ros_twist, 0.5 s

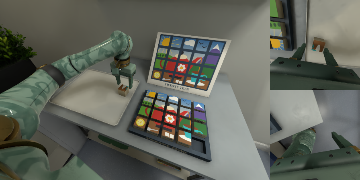R 350 -291 79, 0 0 -100, 0 -100 0, 110. L 520 294 84, 0 -1 -100, -6 100 -1, 62. Base. Head 30 45. Camera 192 41 451, 61 35 -71, 50 -87 0

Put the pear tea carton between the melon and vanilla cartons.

right_twist: {linear: {x: 0.000, y: 0.000, z: 0.000}, angular: {x: 0.00, y: 0.00, z: 0.00}}
right_gripper: {position: 0.110}
left_twist: {linear: {x: 0.006, y: 0.021, z: -0.008}, angular: {x: 0.00, y: 0.00, z: 0.00}}
left_gripper: {position: 0.062}
cmd_vel: {linear: {x: 0.000, y: 0.000}, angular: {z: 0.000}}
head: {pan: 0.00, tilt: 0.00}
